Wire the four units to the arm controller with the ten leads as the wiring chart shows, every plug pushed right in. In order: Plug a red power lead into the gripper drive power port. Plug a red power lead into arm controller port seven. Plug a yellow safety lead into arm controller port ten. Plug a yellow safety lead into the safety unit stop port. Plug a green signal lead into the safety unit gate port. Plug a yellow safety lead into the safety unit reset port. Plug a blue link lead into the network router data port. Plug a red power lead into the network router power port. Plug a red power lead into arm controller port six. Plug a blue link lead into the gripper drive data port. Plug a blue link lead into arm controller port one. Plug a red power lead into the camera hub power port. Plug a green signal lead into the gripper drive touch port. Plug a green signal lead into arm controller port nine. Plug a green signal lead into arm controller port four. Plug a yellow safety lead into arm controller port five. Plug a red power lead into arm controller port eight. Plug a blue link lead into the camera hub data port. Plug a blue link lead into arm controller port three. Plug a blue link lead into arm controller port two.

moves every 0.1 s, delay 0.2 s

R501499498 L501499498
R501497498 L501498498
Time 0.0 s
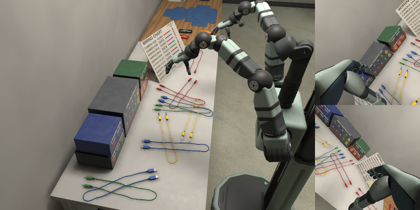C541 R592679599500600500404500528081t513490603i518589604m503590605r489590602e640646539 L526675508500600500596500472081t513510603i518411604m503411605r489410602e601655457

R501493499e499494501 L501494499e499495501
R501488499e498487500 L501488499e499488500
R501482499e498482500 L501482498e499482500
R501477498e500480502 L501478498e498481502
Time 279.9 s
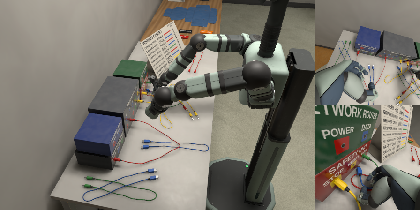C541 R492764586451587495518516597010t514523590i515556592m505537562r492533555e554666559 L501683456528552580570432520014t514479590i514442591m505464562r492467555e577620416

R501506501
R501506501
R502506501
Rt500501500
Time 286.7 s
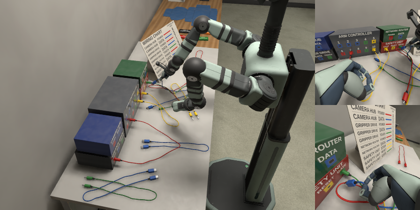C541 R505750599447585497527521594000t515530591i516542592m506538553r492536547e559648574 L529744528505574567600491502000t514467590i516458591m506464558r492466552e538645466

L502513534500500503500i500502499
L501510532
L500507531
L500507532
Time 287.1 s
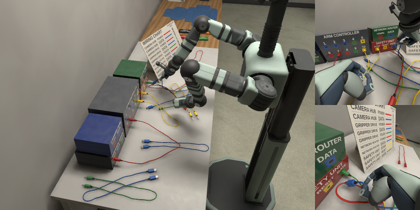C541 R505750599447585496527521594000t515530591i516542592m506538553r492536547e559648574 L530752544501575566600499500000t514467590i516458591m506464558r492465551e537658481

L500507532
L500507532t500498499
L500507530e506518514
L499506528i500501499e504520510
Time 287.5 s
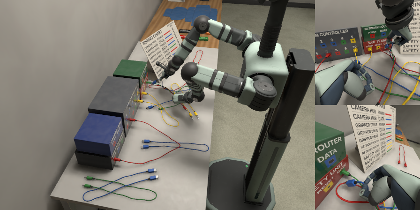C541 R505750599447585496527521594000t515530591i516542592m506538553r492536547e559648574 L530756559500575566600499500000t514467590i516458591m506464558r492465551e539665490

L498504524t501499499e503520505
L497503521e502519503
L496503519e501518502
L497502519e502518502
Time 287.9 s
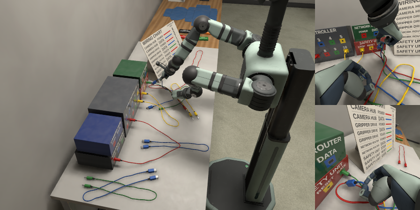C541 R505750599447585496527521594000t515530591i516542592m506538553r492536547e559648574 L529759572500575566600499500000t514467590i516458591m506464558r492465551e541674495

L497502519e505515506
L497503518e507513509
L497502515t500498499e506512507
L498500510e504511503
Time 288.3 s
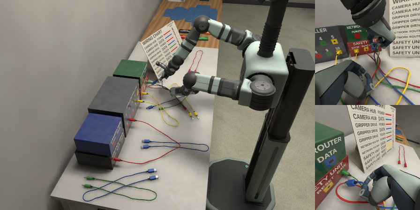C541 R505750599447585496527521594000t515530591i516542592m506538553r492536547e559648574 L527760581500575566600499500000t515467590i516458591m506464558r492465551e543681496

L500499505i500502499e502507501
hold
hold
L500499499
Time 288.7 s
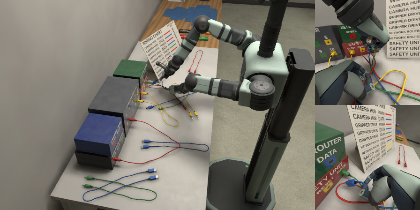C541 R505750599447585496527521594000t515530591i516542592m506538553r492536547e559648574 L526761586500575566600500500000t515467590i516458591m506464558r492465551e544685498

hold
hold
hold
hold
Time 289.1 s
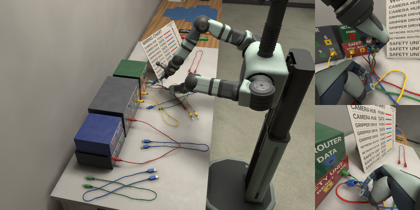C541 R505750599447585496527521594000t515530591i516542592m506538553r492536547e559648574 L525761586500575566600500500000t515467590i516458591m506464558r492465551e544685498

R500498498 L501499497
hold
hold
hold
hold
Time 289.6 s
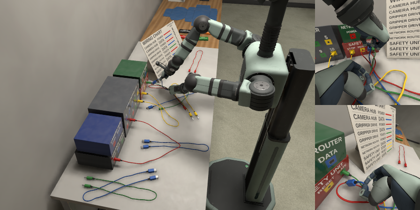C541 R505749599447585496527521594000t515530591i516542592m506538553r492536547e559648573 L525761586500575566600500500000t515467590i516458591m506464558r492465551e544685498

hold
L500503500
L499508501e502510499
L499510501e502513498
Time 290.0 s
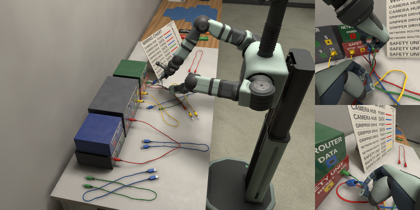C541 R505749599447585496527521594000t515530591i516542592m506538553r492536547e559648573 L525762586500575566600500500000t515467590i516458591m506464558r492465551e544686498

L498510500e503512500
L500509500e503510501
L501508499t501495498i501505497
L501508499t502486492i503513491
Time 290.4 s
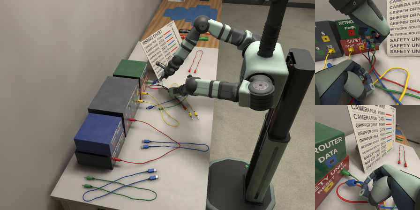C541 R505750599447585496527521594000t515530591i516542592m506538553r492536547e559648573 L524766587500575566600500500000t515467590i516458591m506464558r492465551e545690498

L501507499t504480486i505518484m500499498r500500498
L502505499t504480486m500500498
L501503499t504480485m500500497r500500498e501506498
L500502498i505518484r500499498e500506497
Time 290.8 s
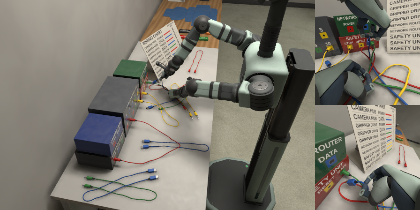C541 R505749599447585496527521594000t515530591i516542592m506538553r492536547e559648573 L525770587500575566600500500000t515466590i516459591m506463556r492465550e547693499

Lt504480485
Lm500499499r500499498
Lm500499499
Lt504479485
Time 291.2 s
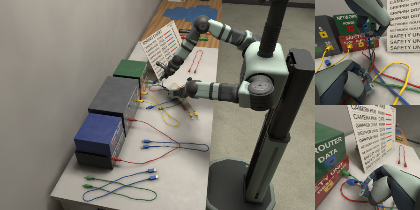C541 R505749599447585496527521594000t515530591i516542592m506538553r492536547e559648573 L524770587500575566600500500000t515466590i516459591m506463554r492464548e546694498

Lm500499499
L501501499
R501496499
R501492499
R500487500
R499484501
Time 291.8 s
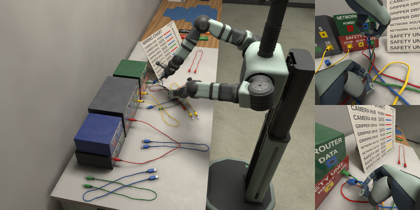C541 R505749599447585496527521594000t515530591i516542592m506538553r492536547e559647573 L524770587500575566600500500000t515466590i516459591m506462553r492464547e547694498

R500483501
R500483500
R500483500
R499483501
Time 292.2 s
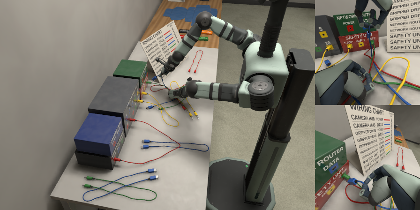C541 R504742599447585496527521594000t515530591i516542592m506538553r492536547e561643574 L524770587500575566600500500000t515466590i516459591m506462553r492464547e547694498

R499483501
R500483500 L501501498
R500486500
R501490500
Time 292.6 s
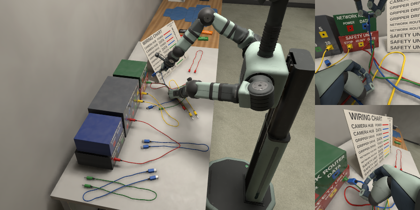C541 R504734600447585496527521594000t515530591i516542592m506538553r492536547e565636574 L524770587500575566600500500000t515466590i516459591m506462553r492464547e547694498

hold
hold
hold
hold
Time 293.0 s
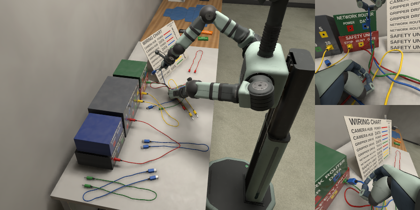C541 R504732600447585496527521594000t515530591i516542592m506538553r492536547e566635574 L524770587500575566600500500000t515466590i516459591m506462553r492464547e546694498

hold
R501495499
R501491499
R501486498
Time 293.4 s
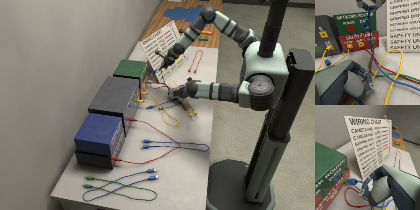C541 R504732600447585496527521594000t515530591i516542592m506538553r492536547e566635574 L524770587500575566600500500000t515466590i516459591m506462553r492464547e546694498

R502483498
R503483499
R502483499
R502482499 L501501499
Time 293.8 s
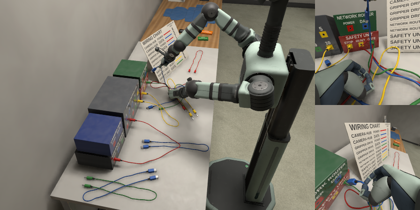C541 R504726600447585496527521594000t515530591i516542592m506538553r492536547e568632574 L524770587500575566600500500000t515466590i516459591m506462553r492464547e546694498

R502483499
R501486499
R501490499
R501494499
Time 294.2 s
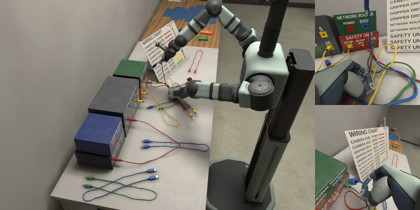C541 R505719600447585496527521594000t515530591i516542592m506538553r492536547e572626574 L524770587500575566600500500000t515466590i516459591m506462553r492464547e547694498

hold
hold
hold
R502502498 L501499497
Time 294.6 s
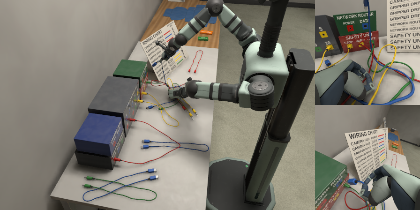C541 R505717600447585496527521594000t515530591i516542592m506538553r492536547e572626574 L524770587500575566600500500000t515466590i516459591m506462553r492464547e547694498

R502505497 L501496496
R503509495 L501491494
R504512494 L502486491
R505514493 L502485486
